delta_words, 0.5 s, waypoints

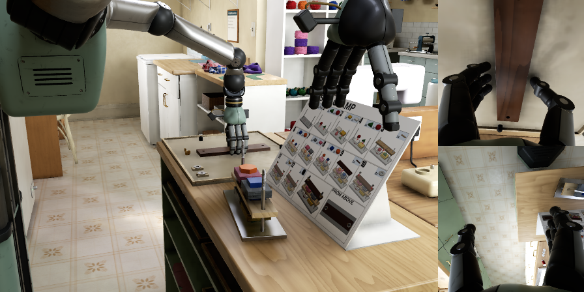R 191 118 590, 0 100 0, -30 0 95, 126, tips 0 -75 145, 23 74 147, 0 74 147, -23 74 147. L 53 434 1456, 0 100 -2, -30 2 95, 69, tips 0 44 145, 23 -43 147, 0 -43 147, -23 -42 147. Base. Camera 461, 0 28 96, 100 0 0

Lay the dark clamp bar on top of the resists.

R right 0t500500500i500500500m500500500r500500500 L right 0 tipaway 0 close 14t500491500i500508500m500508500r500509500 B500500500
